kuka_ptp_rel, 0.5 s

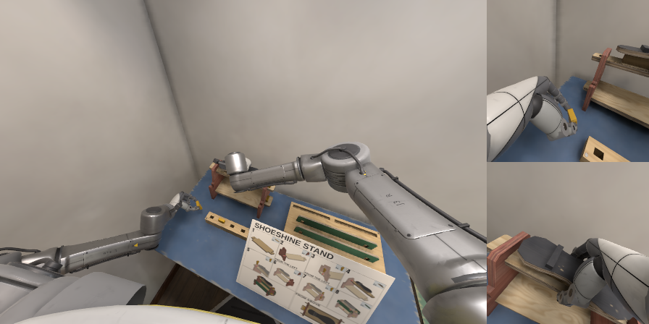R joints 78 10 -102 81 39 -70 125, 652 150 179, 4 14 -99, 97 -23 0, 52, tips 13 16 134, 25 84 136, 7 84 135, -11 85 131. L joints -3 62 -49 109 -24 -33 141, 492 329 99, 34 -54 -77, -82 -57 3, 16, tips 15 -28 134, 16 -72 136, 7 -49 68, -11 -47 60. Torso joints 924. Base. Camera 135 20 805, 69 14 -71, 20 -98 0

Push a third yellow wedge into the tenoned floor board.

R: PTP_REL {A1 0.01, A2 0.03, A3 0.00, A4 0.07, A5 -0.02, A6 -0.03, A7 0.03}
R: GRIP(37.1)
R: SET_index({index_x 0.1, index_y -1.1, index_z -0.3})
L: PTP_REL {A1 13.06, A2 4.65, A3 -8.70, A4 -8.64, A5 7.25, A6 19.19, A7 -9.49}
L: GRIP(1.2)
L: SET_thumb({thumb_x -0.4, thumb_y 1.0, thumb_z 0.6})
L: SET_index({index_x 0.0, index_y -1.2, index_z 0.6})
L: SET_middle({middle_x 0.0, middle_y 0.1, middle_z 1.1})
